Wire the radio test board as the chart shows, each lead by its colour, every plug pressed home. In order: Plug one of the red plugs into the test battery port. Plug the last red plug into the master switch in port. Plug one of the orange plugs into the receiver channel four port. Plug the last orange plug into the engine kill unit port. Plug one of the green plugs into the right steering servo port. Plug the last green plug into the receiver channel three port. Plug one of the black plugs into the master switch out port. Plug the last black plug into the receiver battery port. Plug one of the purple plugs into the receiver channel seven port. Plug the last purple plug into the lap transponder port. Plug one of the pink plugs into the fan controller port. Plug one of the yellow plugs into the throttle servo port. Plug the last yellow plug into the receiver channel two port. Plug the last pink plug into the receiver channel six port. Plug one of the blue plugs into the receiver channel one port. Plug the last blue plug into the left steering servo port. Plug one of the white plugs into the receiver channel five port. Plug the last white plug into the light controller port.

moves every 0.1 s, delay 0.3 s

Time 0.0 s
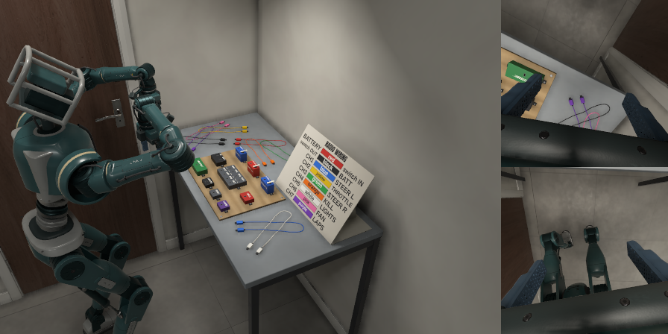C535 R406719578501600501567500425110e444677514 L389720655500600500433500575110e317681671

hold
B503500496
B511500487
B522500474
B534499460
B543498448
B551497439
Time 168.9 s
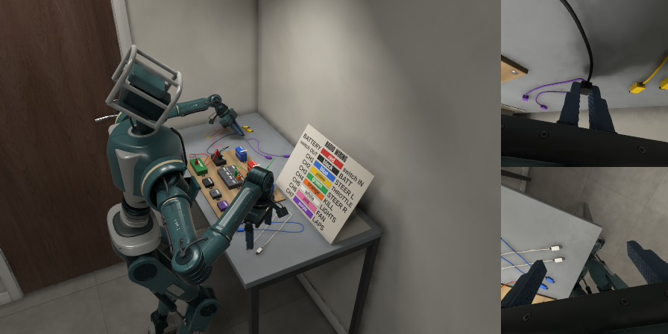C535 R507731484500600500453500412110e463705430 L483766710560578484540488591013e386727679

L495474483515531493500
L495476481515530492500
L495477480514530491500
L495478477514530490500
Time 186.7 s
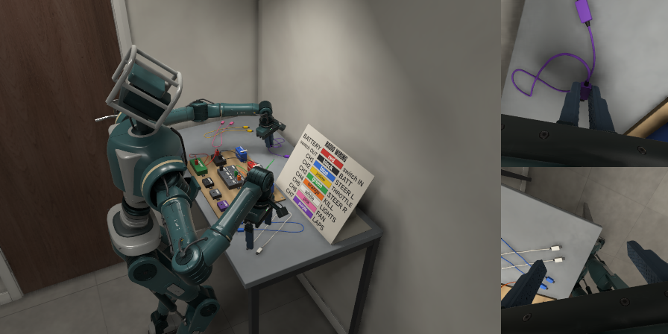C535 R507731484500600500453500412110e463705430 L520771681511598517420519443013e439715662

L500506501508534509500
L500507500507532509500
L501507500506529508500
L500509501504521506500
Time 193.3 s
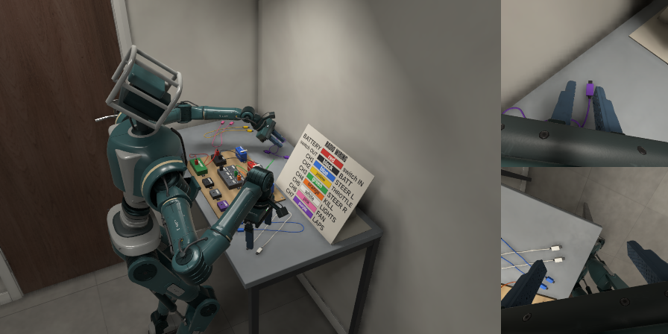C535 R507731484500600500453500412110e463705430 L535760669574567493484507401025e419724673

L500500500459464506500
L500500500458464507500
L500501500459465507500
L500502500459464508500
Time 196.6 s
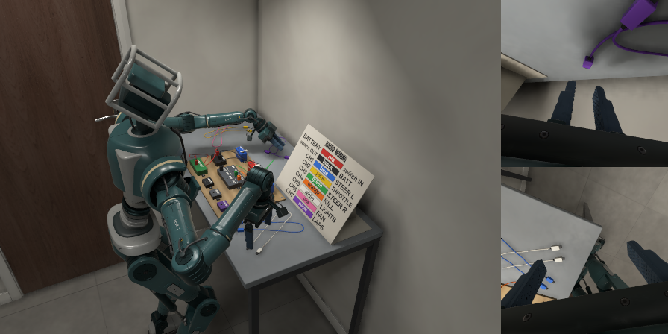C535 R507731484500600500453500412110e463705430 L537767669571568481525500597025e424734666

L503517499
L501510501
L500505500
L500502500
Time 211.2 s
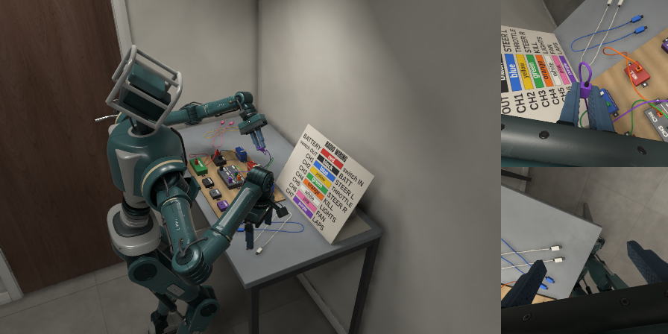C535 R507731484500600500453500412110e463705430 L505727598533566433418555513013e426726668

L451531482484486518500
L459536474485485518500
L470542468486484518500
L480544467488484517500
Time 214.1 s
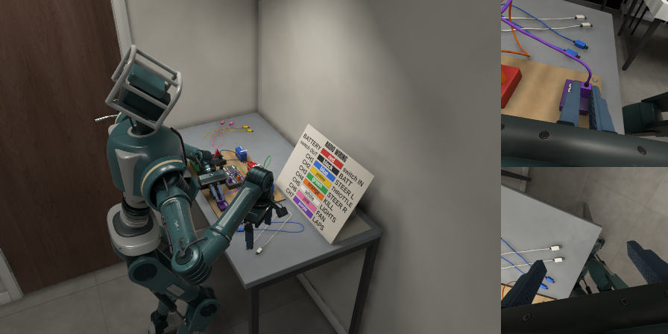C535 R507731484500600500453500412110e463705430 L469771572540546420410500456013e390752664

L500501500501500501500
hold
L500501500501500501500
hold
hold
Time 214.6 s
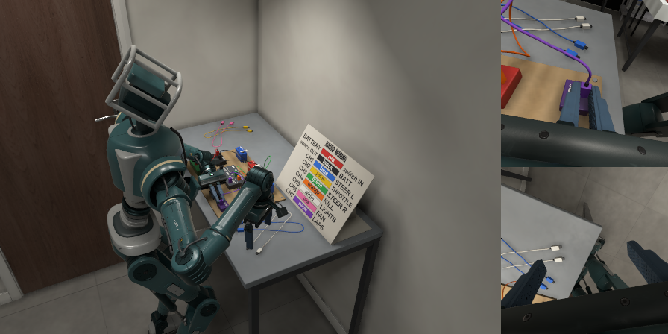C535 R507731484500600500453500412110e463705430 L469771572539546420410500456013e390752664

L500501500501500500512
hold
hold
hold
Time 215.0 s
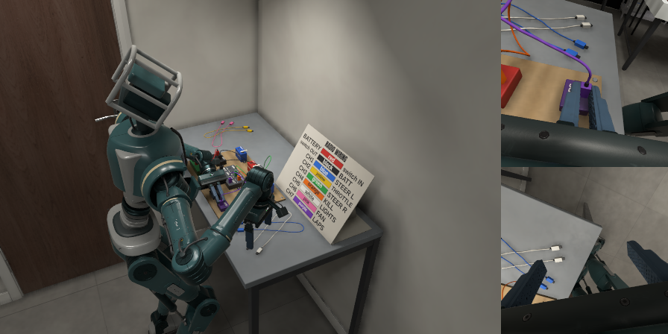C535 R507731484500600500453500412110e463705430 L469771572539547421410500455017e390752664

L500500501
L497498507
L493495515
L488485525
L486473531
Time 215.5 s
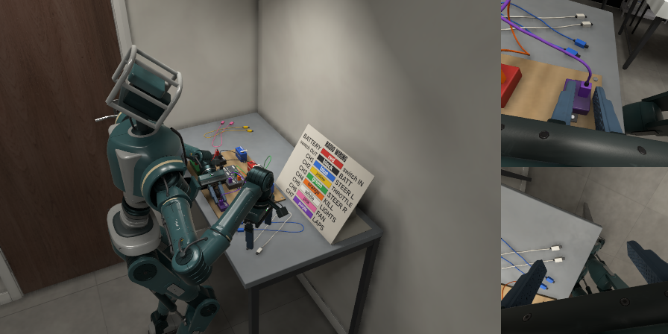C535 R507731484500600500453500412110e463705430 L469771572539547421410500456025e390751665

L499458522
L514448507
L525451490
L527458477
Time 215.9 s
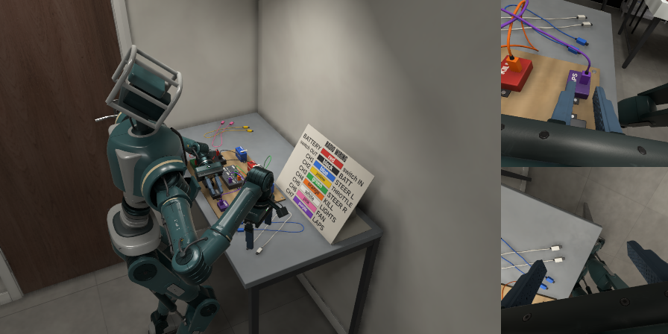C535 R507731484500600500453500412110e463705430 L464762583540547421411500455025e384741672

L520463468
L510466464
L504474473
L503481485
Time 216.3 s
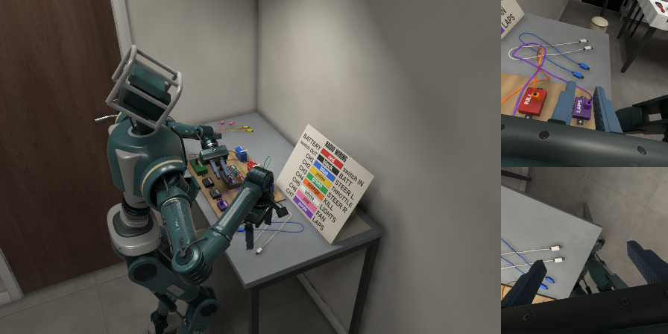C535 R507731484500600500453500412110e463705430 L474742577539547421410500456025e405742670

L502491494
L501497498
hold
hold
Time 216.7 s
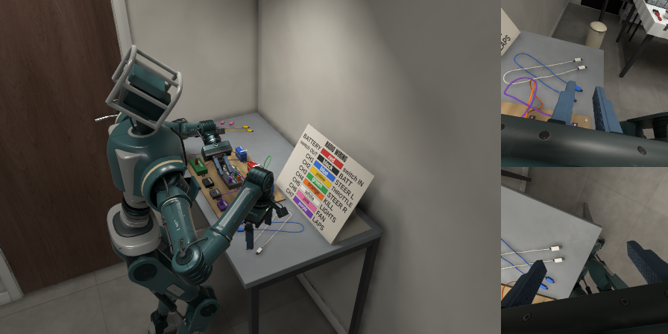C535 R507731484500600500453500412110e463705430 L476732568539547421410500455025e417741666

hold
L500500500499500502500e500496503
L500500499497500504500e499495504
L500500498495500506500e498496504
L500501498492499508500e497496504
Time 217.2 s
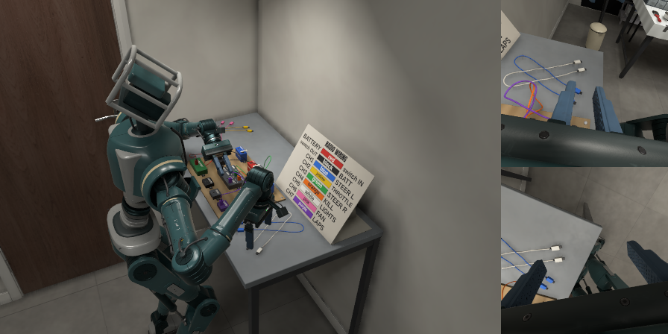C535 R507731484500600500453500412110e463705430 L476732567539547421411498455025e417740666

L501500498490499511500e497494506
L503498499488498513500e497492506
L506497501486496516500e496490507
L509497504484494518500e495489508
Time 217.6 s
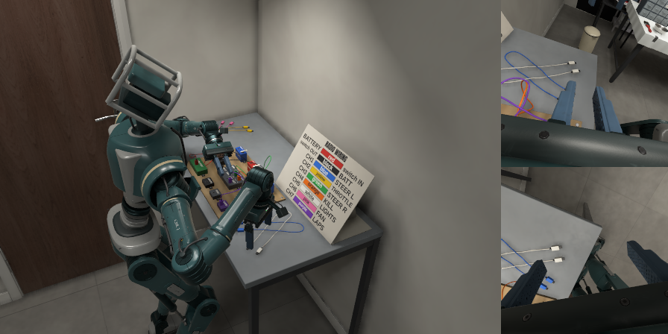C535 R507731484500600500453500412110e463705430 L476732566535542416412484455025e416738668

L515496508482491520500e494488509
L522495513480488522500e493488509
L529495520478485523500e493487509
L536498529477481524500e491486510
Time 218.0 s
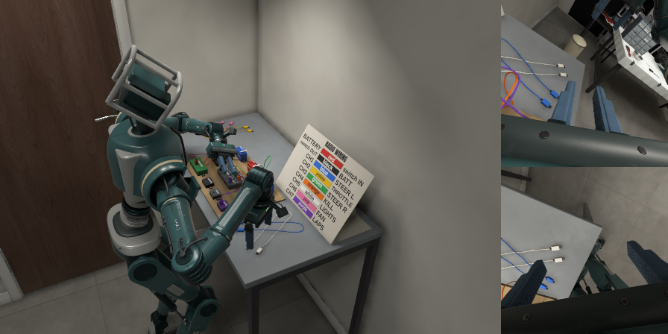C535 R507731484500600500453500412110e463705430 L481730568533530411424452456025e414734671

L543501540476477525500e490484510
L549505552475472526500e489484510
L552511566475467526500e487484510
L552518581476463525500e486483510
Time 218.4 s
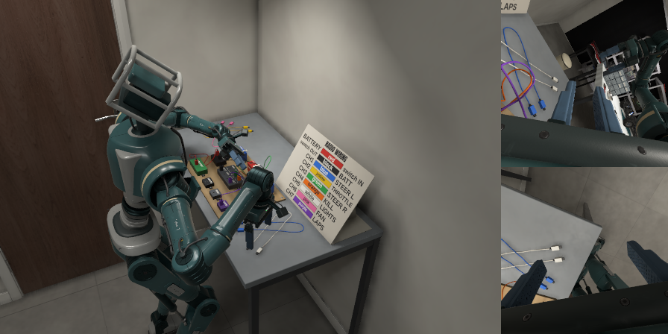C535 R507731484500600500453500412110e463705430 L495729580550514414459416463025e410728675

L547526597476460524500e486482509
L537533609477457522500e486483508
L524539622478453522500e484483508
L506545631480450522500e483483507
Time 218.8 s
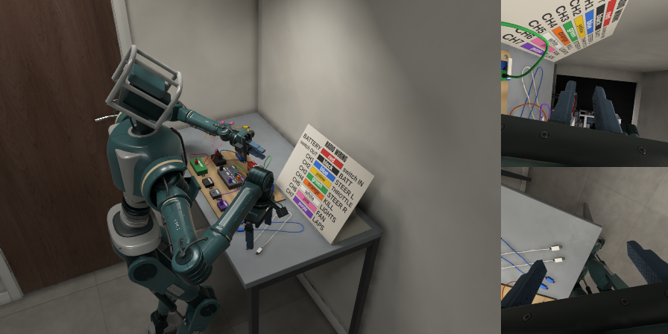C535 R507731484500600500453500412110e463705430 L516736614583511446507401490025e405721679

L487546631481450519500e484484506
L471542629480449516500e484484505
L461531617476451512500e486485504
L456518603472452505500e489485503
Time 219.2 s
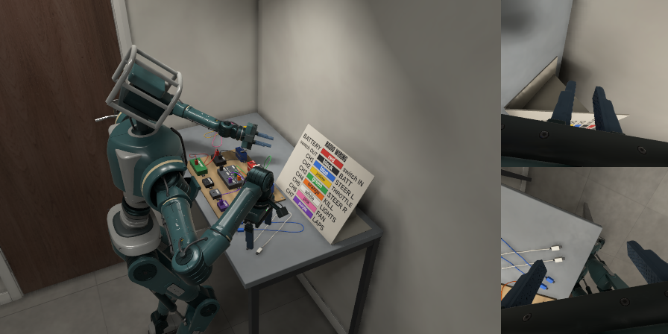C535 R507731484500600500453500412110e463705430 L519754669595531506527410536025e398714682

L454509589471453499500e490483503
L452505576472455495500e489486502
L450503565474458493500e490488502
L449502557476459492500e489488501
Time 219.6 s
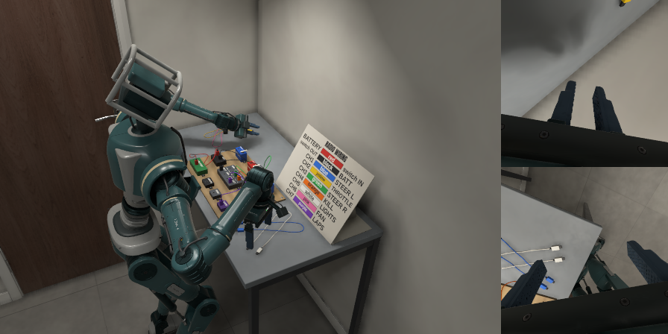C535 R507731484500600500453500412110e463705430 L500763714570551550492436576025e392708683

L451502547479462491500e491491501
L454501538482464491500e493491501
L458501530484468491500e494492501
L464501522486473492500e493494501
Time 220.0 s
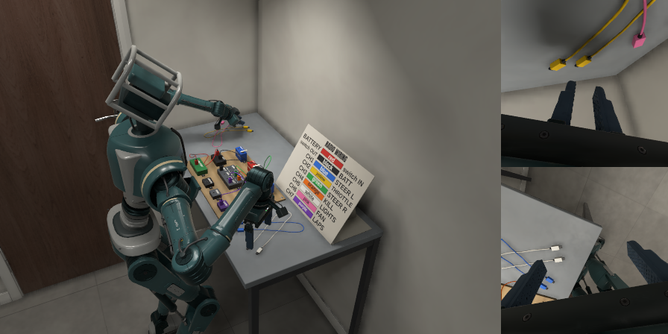C535 R507731484500600500453500412110e463705430 L479765738543565563439469573025e388703684

L468500517488476493500e493497500
L474501512491480494500e495498501
L481500509493485495500e496497500
L486500506495489497500e497498500
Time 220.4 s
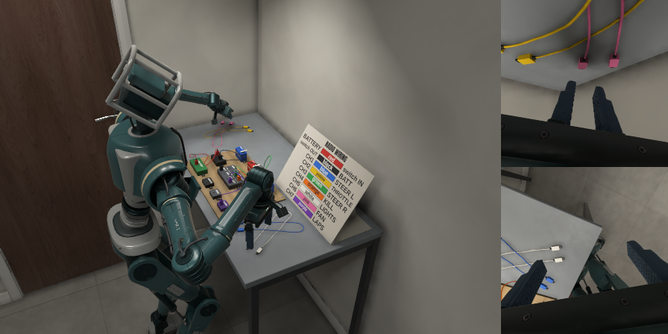C535 R507731484500600500453500412110e463705430 L462765748524574562411492545025e384701684

L492500503497493498500e499498500
L497500501
hold
hold
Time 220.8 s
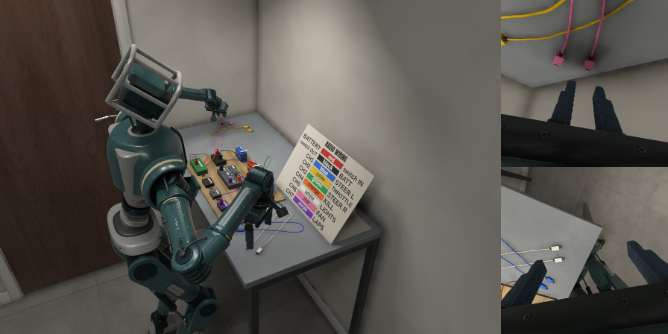C535 R507731484500600500453500412110e463704430 L455765751518578560404500529025e383700684

hold
L501507503
L503514506
L503521506500499501500
L502523505
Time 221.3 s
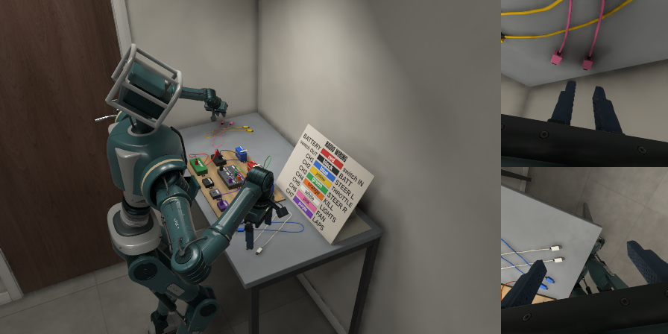C535 R507731484500600500453500412110e463704430 L455765751518578560404500528025e384700684

L501520503
L500515501
L500509500
L500506500
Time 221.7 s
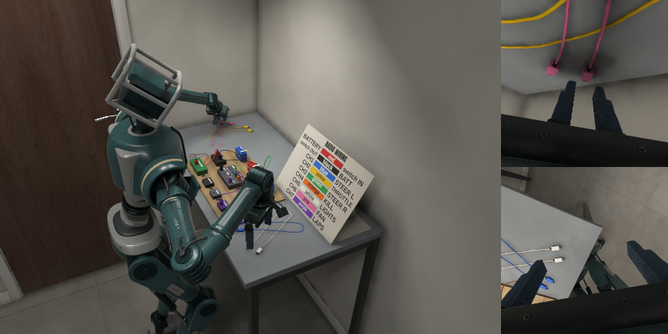C535 R507731484500600500453500412110e463704430 L456774754517578560404499527025e389703684

hold
hold
L500500500500500500475
hold
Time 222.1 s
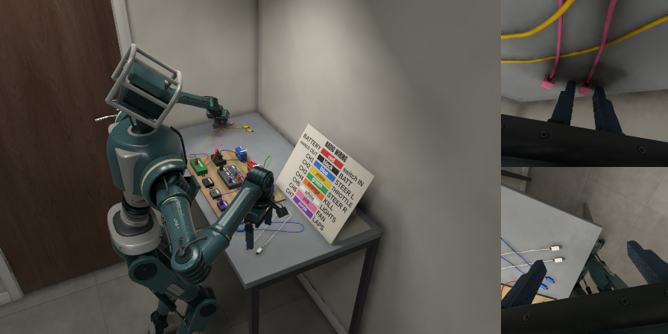C535 R507731484500600500453500412110e463704430 L456778754517578560404499527025e390704684

hold
hold
hold
hold
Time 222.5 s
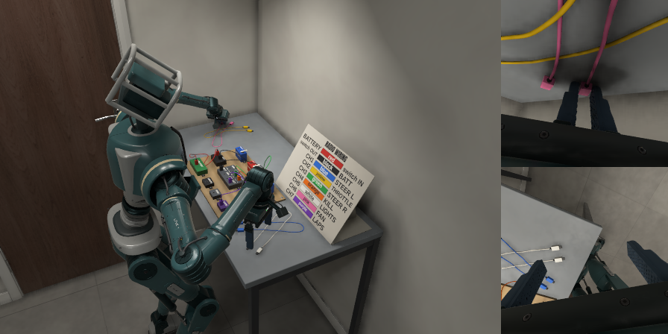C535 R507731484500600500453500412110e463704430 L456778754517578560404499527013e390704684

L500492498
L499483494499500499500
L499469487496499498500
L499458479494498497500
L499452471492498496500
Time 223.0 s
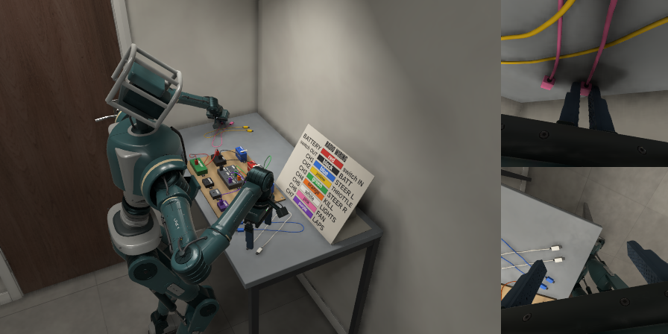C535 R507731484500600500453500412110e463704430 L457776753517578560404500527013e388703684

L499450465490498495500
L499451462488497495500
L500451460487497495500
L500452460487497495500e489490497
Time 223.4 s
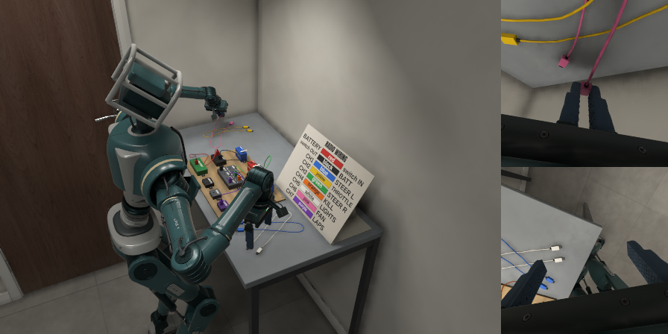C535 R507731484500600500453500412110e463704430 L456758743520582553403507525013e377698683

L500452460487497496500e492488497
L499451461487497496500
L499450462487496496500
L499450463487496497500
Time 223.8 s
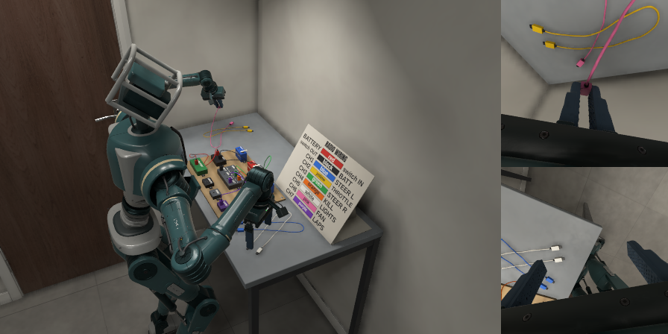C535 R507731484500600500453500412110e463705430 L456737726525589539404519519013e371694682

L500449462487497497500
L500449461487496497500
L500450460487496497500
L499453458487496498500
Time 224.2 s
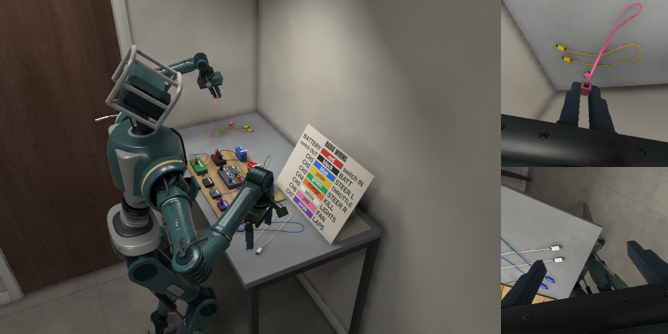C535 R507731484500600500453500412110e463705430 L456713708530593521405529508013e372690681

L499456455486497498500
L499462451486497498500e508482497
L499468447487496499500
L499477443487496499500
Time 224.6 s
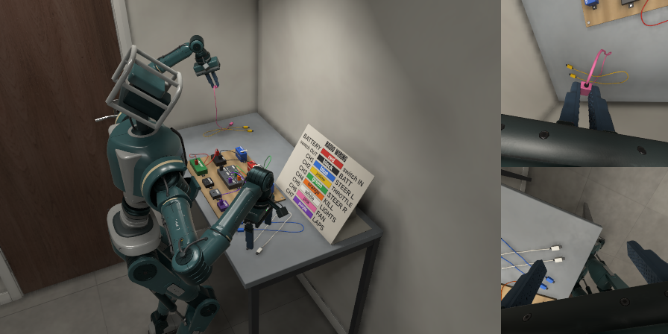C535 R507731484500600500453500412110e463705430 L456695692533594508406533499013e376684681

L499487439486497499500
L499498438486497499500
L500507439486497499500
L501516440486497500500e496501500
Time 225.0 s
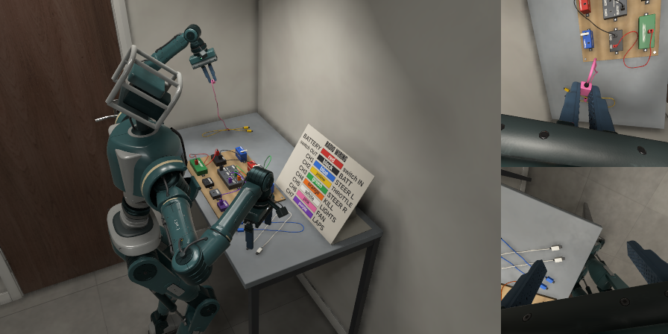C535 R507731484500600500453500412110e463705430 L455683669535593491407534487013e378679680

L502524443486497500500
L505532447486497500500
L508539452485497501500
L512544457485497501500
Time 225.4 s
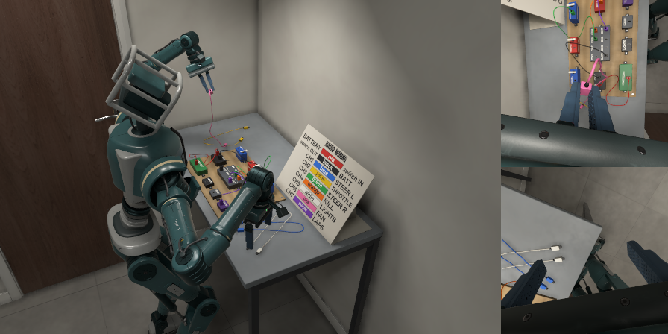C535 R507731484500600500453500412110e463705430 L456689641537589474408531476013e377679680

L514547461485497501500
L515550464485497501500
L515552466486497501500e512512503
L514553468486498502500e515512503
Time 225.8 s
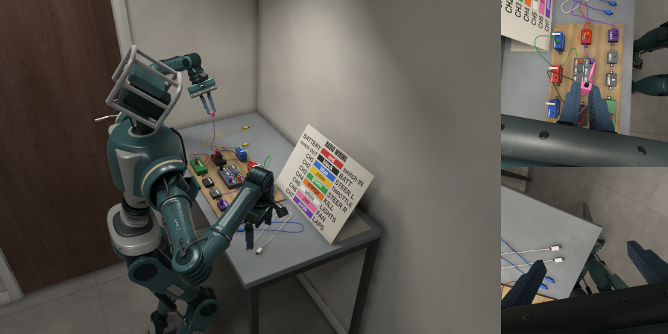C535 R507731484500600500453500412110e463705430 L460704624537584460409524467013e379684682

L510553469486498502500e516515503
L503554470487498502500
L495554470488498502500
L485553470489498502500
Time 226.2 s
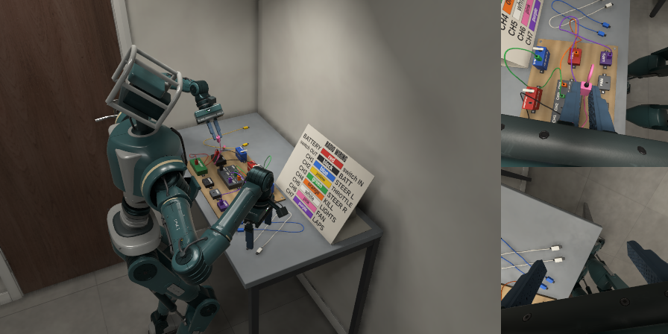C535 R507731484500600500453500412110e463705430 L467729608536574443410512459013e386690683

L479551472491498502500
L484546479493499501500e509519499
L492541486495500501500e514517498
L499530493e513511499
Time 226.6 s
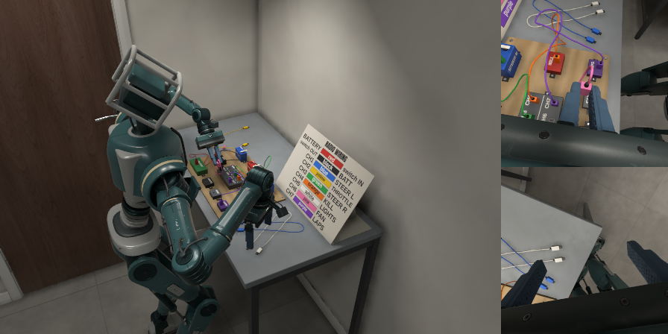C535 R507731484500600500453500412110e463705430 L463748597535566434410504456013e390699684

L500519496
L500508499500500500500
hold
hold
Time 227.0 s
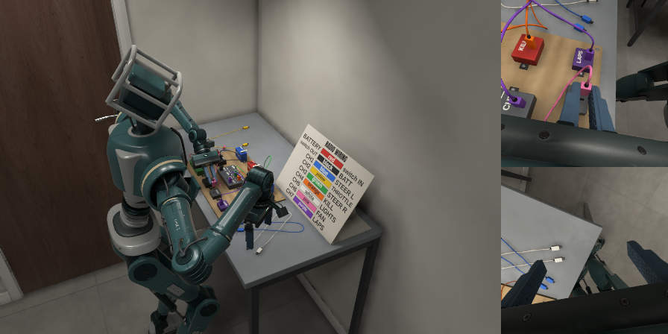C535 R507731484500600500453500412110e463705430 L460764592535562430411500455013e395704683

L500500500
hold
L500501500
L499504500
L497507500499500500500
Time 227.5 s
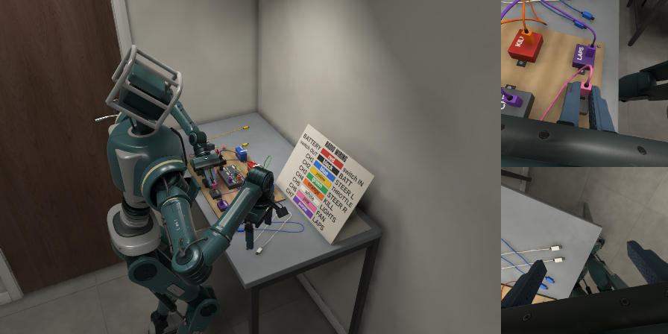C535 R507731484500600500453500412110e463705430 L460765592535562430411500455013e395704683

L498508500
L499508500
L500507499
L500507500
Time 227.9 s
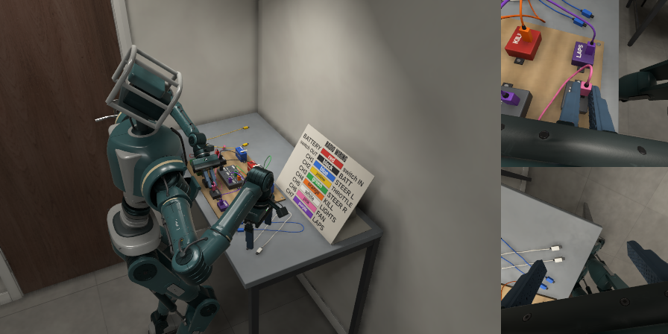C535 R507731484500600500453500412110e463705430 L460768592535562430411500455013e395706683

L500508499
L500508500
L500507499
hold
